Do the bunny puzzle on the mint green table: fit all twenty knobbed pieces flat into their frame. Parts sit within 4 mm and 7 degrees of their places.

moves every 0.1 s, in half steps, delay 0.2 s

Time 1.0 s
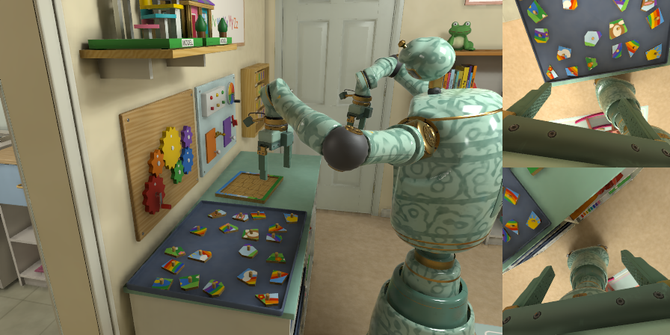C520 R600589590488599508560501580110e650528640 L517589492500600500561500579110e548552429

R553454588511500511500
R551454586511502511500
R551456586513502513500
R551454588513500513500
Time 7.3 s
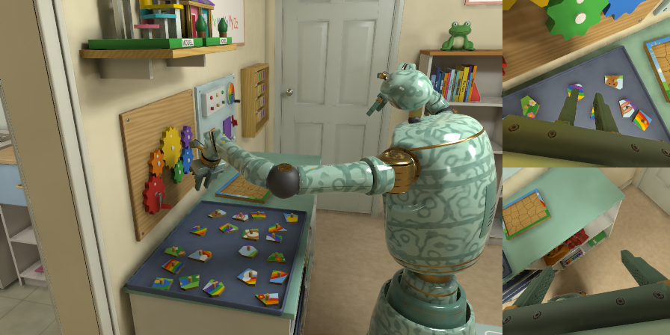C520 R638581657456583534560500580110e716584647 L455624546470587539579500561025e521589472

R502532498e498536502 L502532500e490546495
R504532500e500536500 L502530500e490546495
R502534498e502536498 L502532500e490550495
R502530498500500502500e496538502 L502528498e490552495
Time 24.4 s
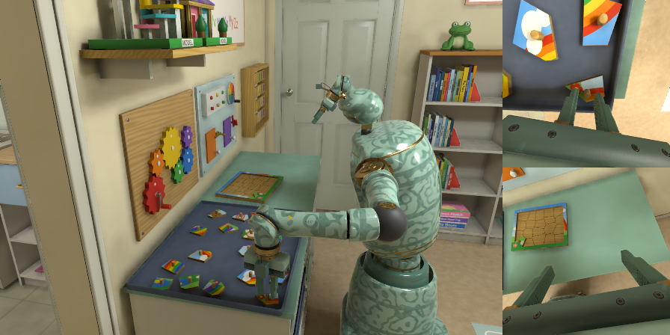C520 R577596688445583513524500597110e651600710 L508663450500600500590500457026e581602442

L500504500
hold
hold
L500498500500500500474
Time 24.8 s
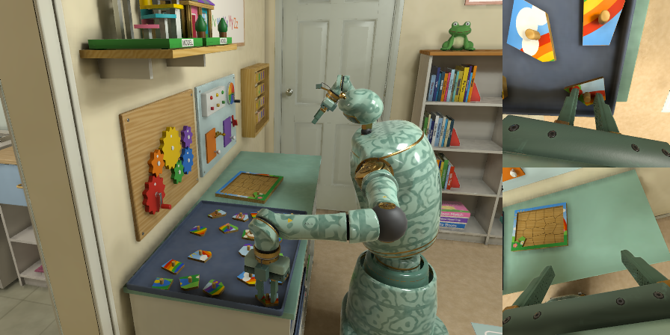C520 R577596688445583513524500597110e651600710 L508664450500600500590500457026e581603442

hold
hold
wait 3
L502482501500498500500
L501464504500492500500
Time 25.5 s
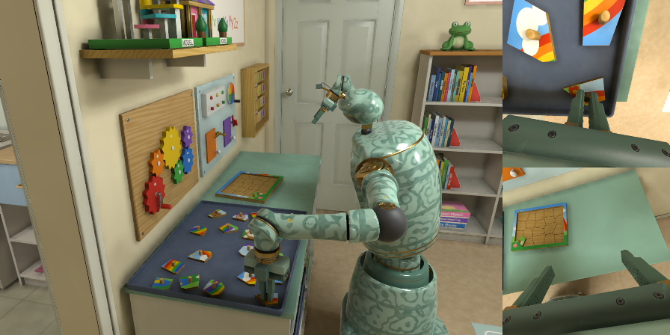C520 R577596688445583513524500597110e651600710 L508664450500600500590500457009e581603442

L499454521500478500500
L499452542500466500500
L496458562500462500500
L495470578500464500500
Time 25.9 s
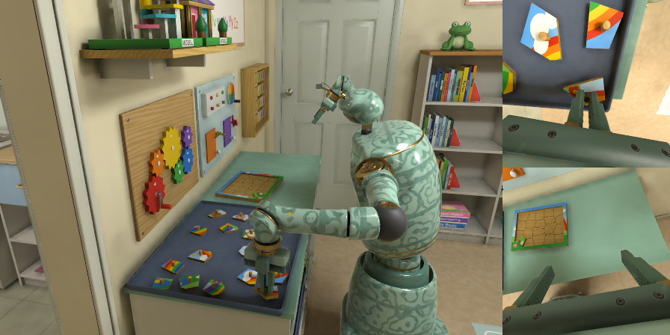C520 R577596688445583513524500597110e651600710 L508656453500600500595500468009e580602443

L494482587500462500500
L495490591500460500500
L495496591502462501500
L493500590502462501500
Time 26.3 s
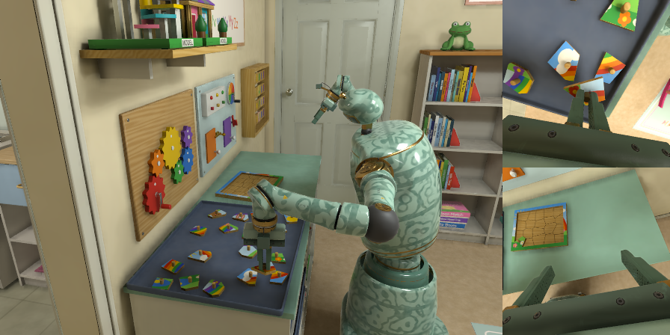C520 R577596688445583513524500597110e651600710 L507650468500600499600500493009e575604444

L493500590500462500500e446520524
L493500590500462500500
L495500591502460501500
L495502589502460501500
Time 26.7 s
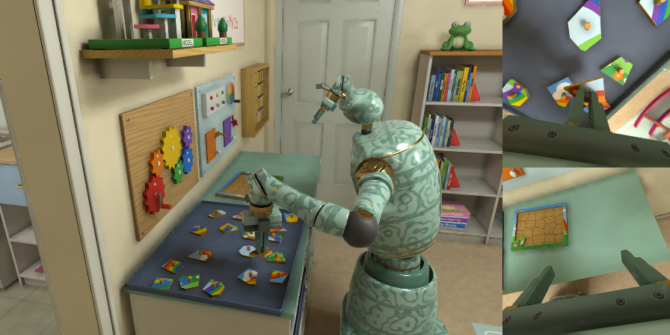C520 R577596688445583513524500597110e651600710 L506650491500600499597500525009e562611450

L495500589500462500500
L495498591500462500500
L495498591502462501500
L495500591502462501500
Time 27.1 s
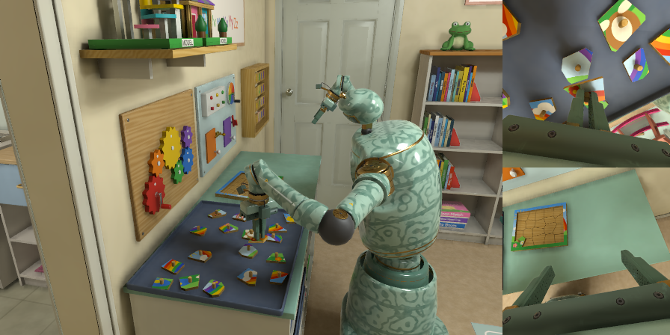C520 R577596688445583513524500597110e651600710 L505650509501600499587500549009e552613456

L494500589502462501500
L494498589502462501500
L495498589502460501500
L495500591501460503500
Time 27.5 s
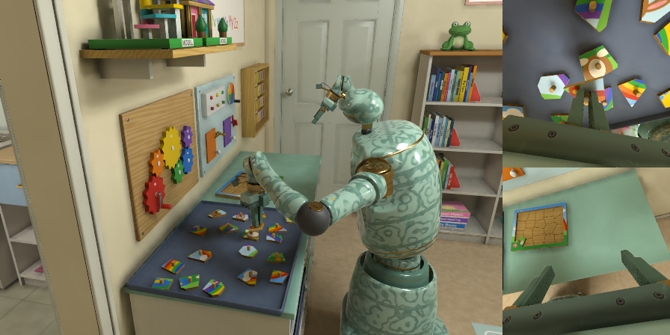C520 R577596688445583513524500597110e651600710 L504650529501600500569500572009e539612468

L495500591501462503500
L495498591502462501500
L494498589502462501500e466492575
L494498589502462501500e472494577
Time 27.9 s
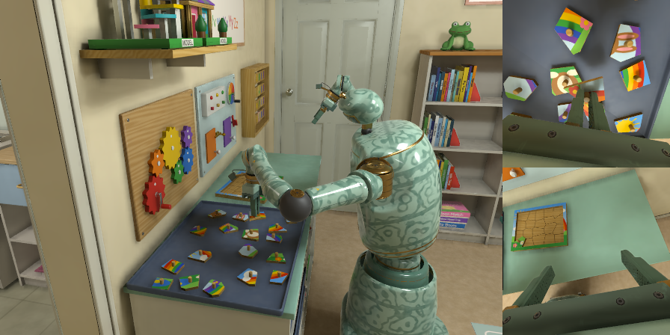C520 R577596688445583513524500597110e651600710 L502650552501600500541500591009e527608487

L494500589501462503500
L495498589501462503500
L495498591502462501500
L493500590502462501500
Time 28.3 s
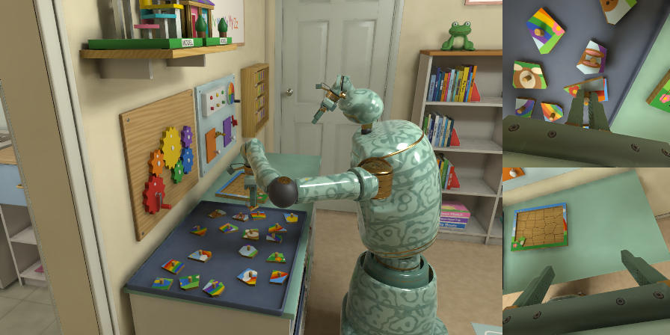C520 R577596689445583513524500597110e652599710 L501650569501600500517500599009e523607500

L493498590503462503500
L493498590503462503500
L493500590502462501500e508496591
L493502590502462501500e514500596
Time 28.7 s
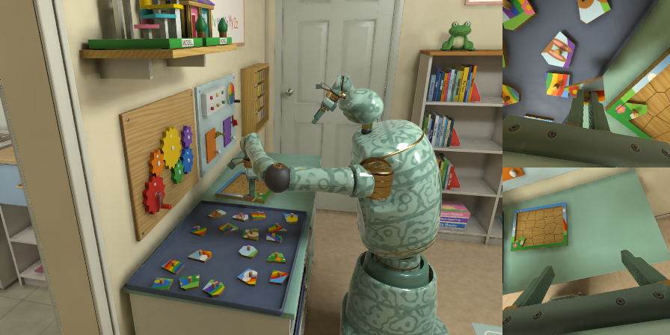C520 R577596689445583513524500597110e652600710 L500650592500600500484500599009e521602524

L495506585501464503500
L496510577503462503500
L496516564503462503500
L494522549502464501500
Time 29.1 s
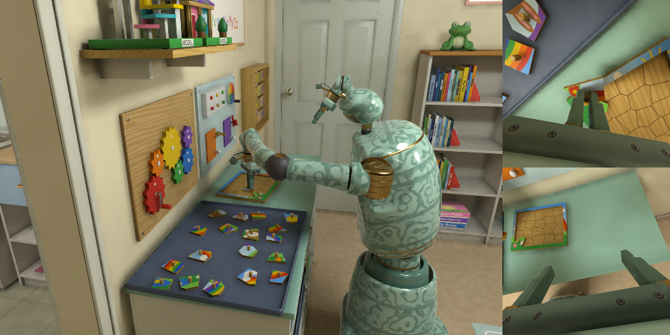C520 R577596689445583513524500597110e652599710 L499651611500600500456500590009e526601545

L497526527502476501500
L499526508502490501500
L499516497
L499506497
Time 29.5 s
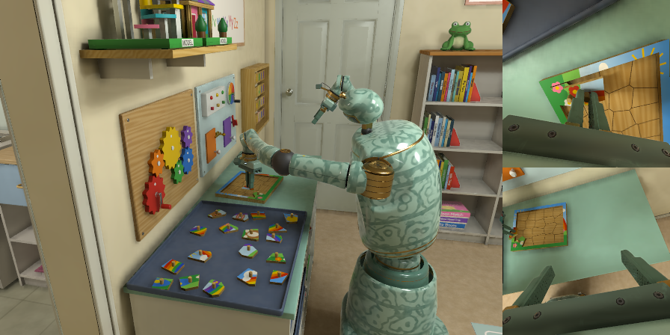C520 R577596689445583513524500597110e652599710 L499657620499600501438499578009e529604553

hold
hold
hold
hold
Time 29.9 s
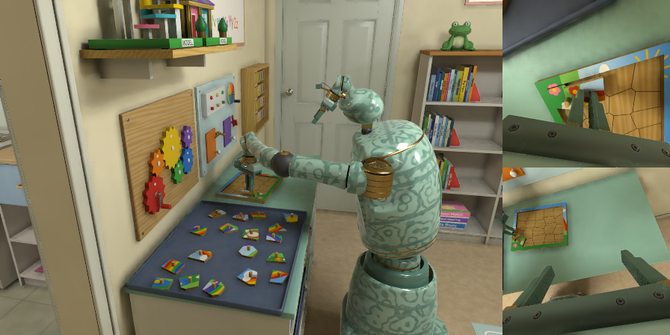C520 R577596689445583513524500597110e652599710 L498658620500600501438499578009e529604553

L501498498
hold
L501498498
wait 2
L500504500
L502510501503498499500
L502512501
L500512500503500499500
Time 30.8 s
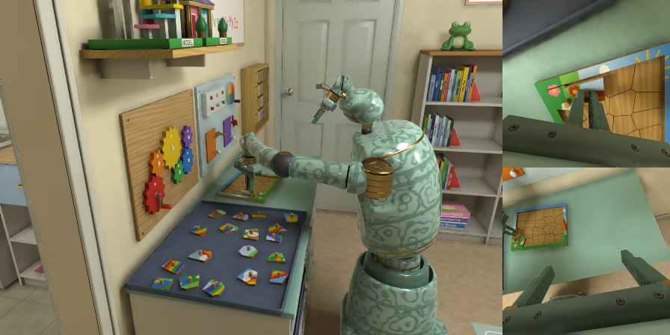C520 R577596689445583513524500597110e652599710 L498659620500600502437499578009e528605552

L503510499
L506510496
L506508496
L503506497
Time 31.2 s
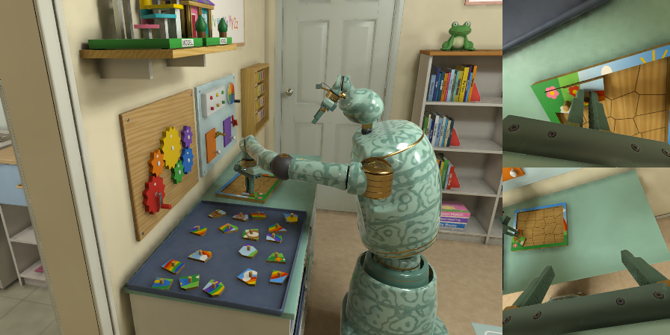C520 R577596689445583513524500597110e652599710 L499662620501600503437498578009e528606552

hold
hold
L502500501
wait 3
L500500500500500500517
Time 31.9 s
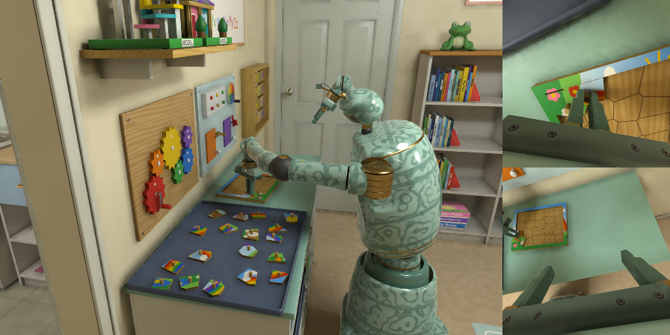C520 R577596689445583513524500597110e652599710 L499663619501600502437498578009e528607551

hold
hold
hold
L501490498
L503474499500502500500
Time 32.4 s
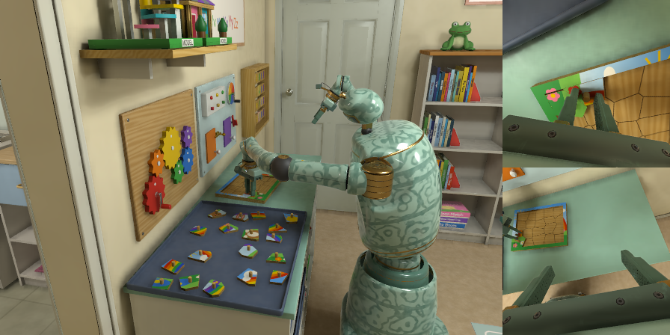C520 R577596689445583513524500597110e652599710 L499663619501600502437499578026e528607551

L505458485500510500500
L508448458500522500500
L513452430500528500500
L517468411498530499500
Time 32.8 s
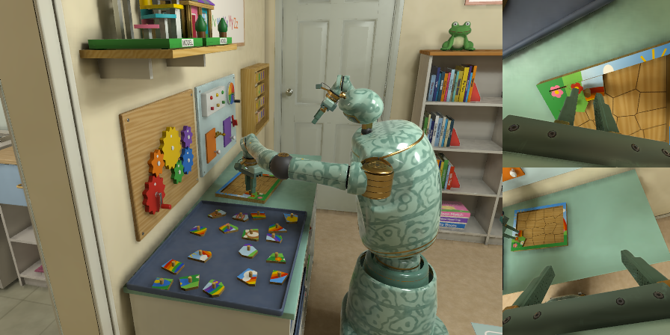C520 R577596689445583513524500597110e652599710 L499658618501600502440499580026e527605549

L519482399498530499500
L520492395499530497500
L519496393499532497500
L518500394499530497500
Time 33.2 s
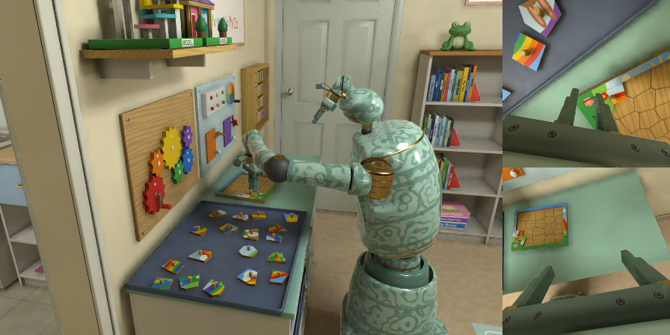C520 R577596689445583513524500597110e652599710 L502651600500600502459498591026e522601528

L520500395496530499500e510514400
L521500393496530499500
L520500395499530497500
L521500393499530497500
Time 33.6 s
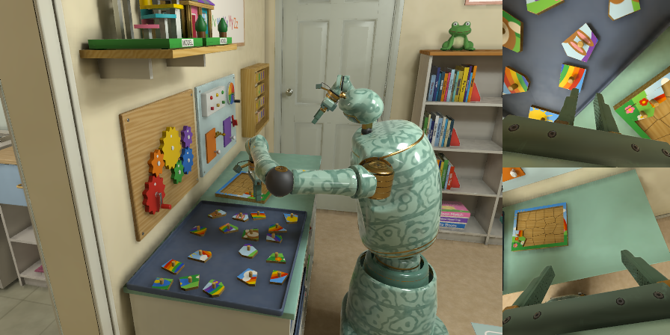C520 R577596688445583513524500597110e652599710 L507650574500600502484498599026e523604500

L521500393498530499500
L520500395498532499500
L520500395498532499500
L520500395496530499500e556516420
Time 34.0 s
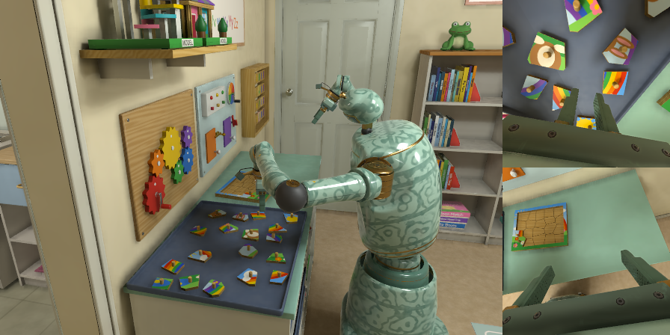C520 R577596688445583513524500597110e652599710 L510650554500600502503498600026e529605483

L518500394496530499500
L518500394499530497500
L520500395498530499500
L520504395498530499500
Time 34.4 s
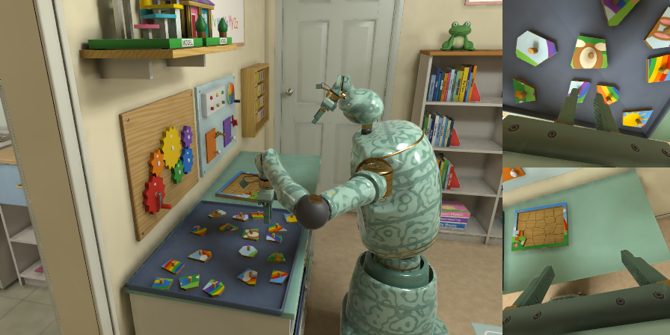C520 R577596688445583513524500597110e651600710 L514650528500600501529499596026e546608460

L518510403498530499500
L515514417498530499500
L512518439498528499500
L510522459500524500500
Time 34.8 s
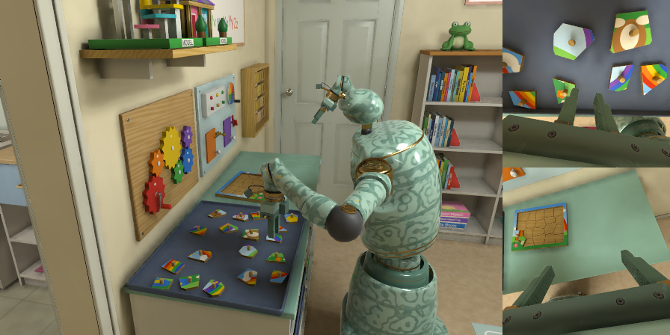C520 R577596688445583513524500597110e651600710 L518652507500600500550500586026e564608449

L506518477500518500500
L501508490
hold
hold
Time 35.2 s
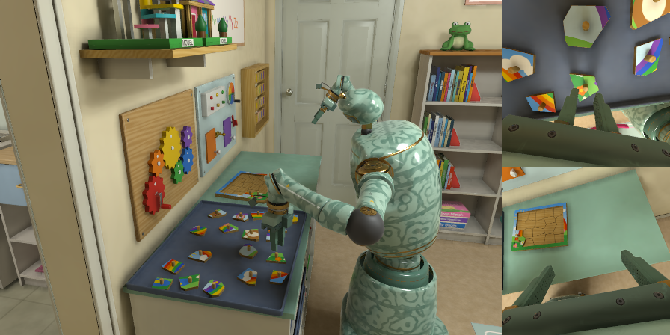C520 R577596688445583513524500597110e651600710 L519655499500600500563500578026e569607446

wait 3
L502500501
hold
hold
L501514503
L499530504
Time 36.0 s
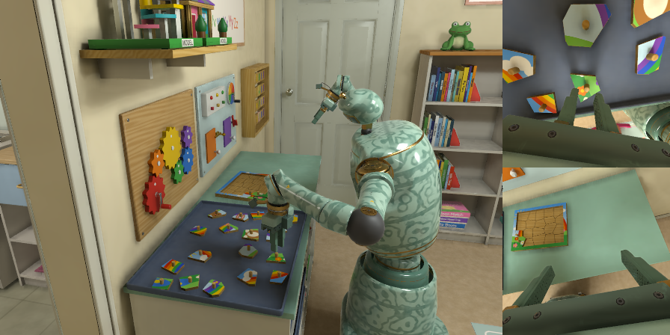C520 R577596688445583513524500597110e651600710 L519656499500600500563500577026e569607446

L499532502
L500526500
L500516500
L500508500
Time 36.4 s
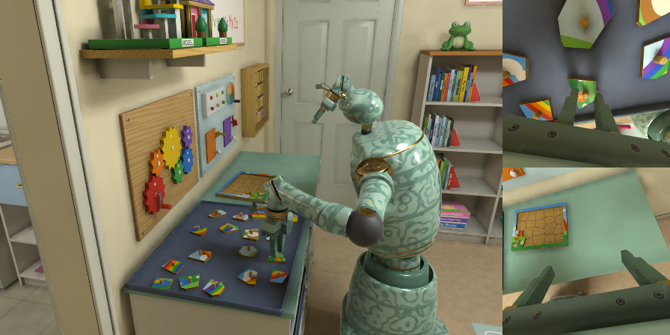C520 R577596688445583513524500597110e651600710 L519662499500600500563500577026e569608446

hold
L502500501
L502500501500500500474
hold
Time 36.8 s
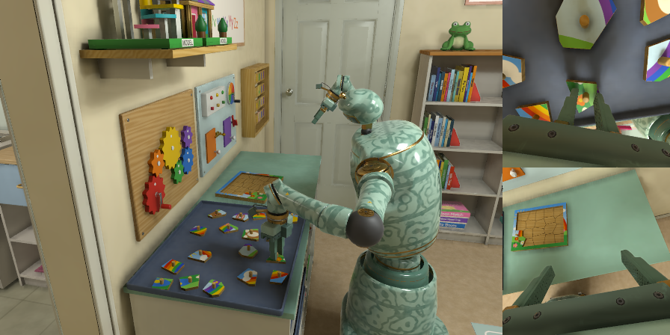C520 R577596688445583513524500597110e651600710 L519664499500600500563500577026e569609446

hold
hold
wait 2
L500482500500498500500
L500462506500494500500
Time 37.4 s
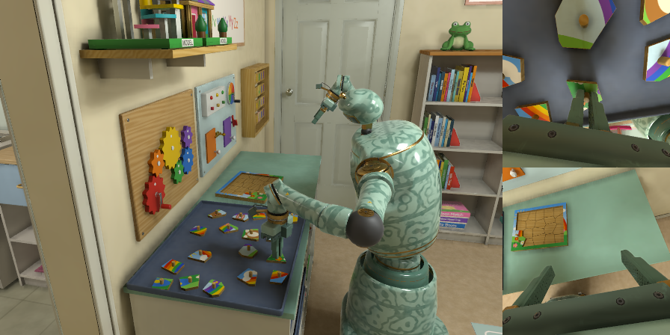C520 R577596688445583513524500597110e651600710 L519664499500600500563500577009e569609446

L499450529500484500500
L498448556500474500500
L496458581499470502500
L495472597500472500500
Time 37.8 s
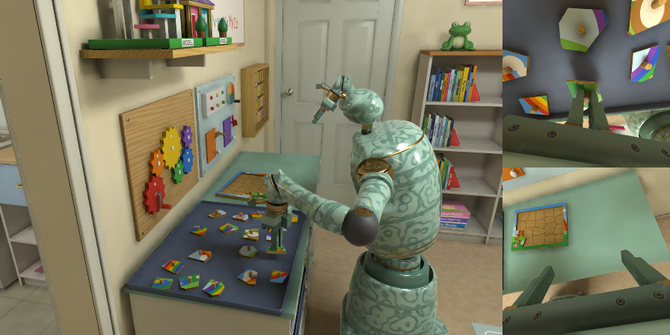C520 R577596688445583513524500597110e651600710 L519654506500600500554500584009e563609449

L495486604500472500500
L494496606502470501500e420492568
L494500606502470501500
L496498606502470501500
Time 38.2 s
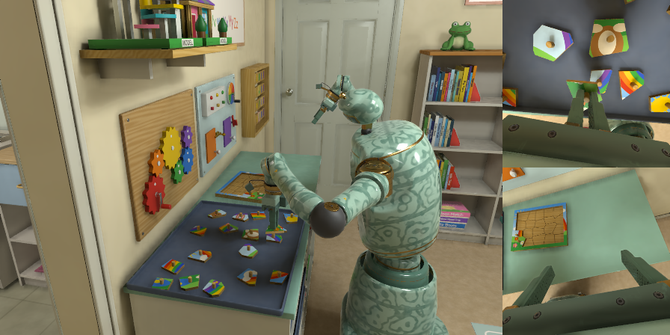C520 R577596688445583513524500597110e651600710 L518650525500600499537501593009e549609458

L496500606501470503500
L496500606501470503500
L494500606502472501500
L494500608502472501500
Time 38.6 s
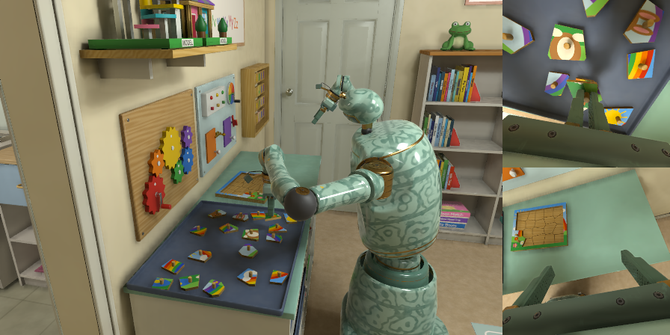C520 R577596688445583513524500597110e652600710 L517650549500600499515501599009e533606476

L494500606502470501500e466492596
L494498606504470501500e473494599
L494500606504470501500e482490599
L494500608501470503500e490490600
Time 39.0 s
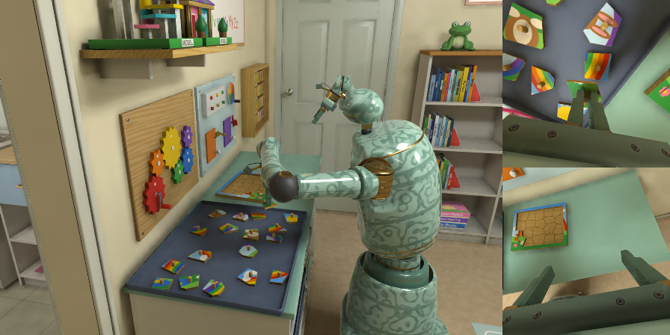C520 R577596688445583513524500597110e651600710 L516650575501600499490501600009e522602503

L494498608501472503500
L494500608504472501500
L494500606504470501500
L494502606502470501500
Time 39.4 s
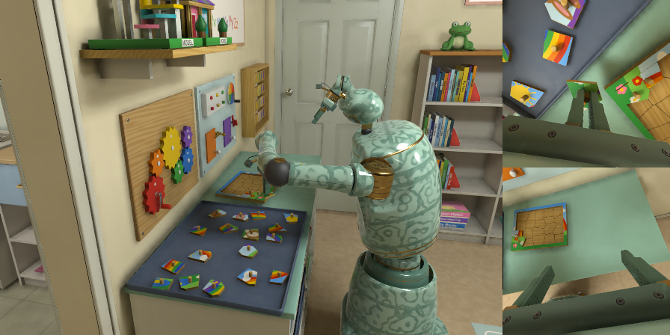C520 R577596689445583513524500597110e651600710 L515650596501600498472502596009e521600521

L493506603501472503500
L493512597503470503500
L493520578503470503500
L494528557504474501500
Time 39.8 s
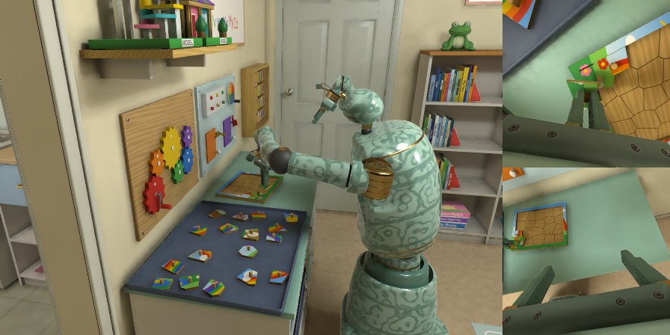C520 R577596689445583513524500597110e651600710 L515652621501600498448502586009e528599550

L496530530504482501500
L497526509
L498516499
hold
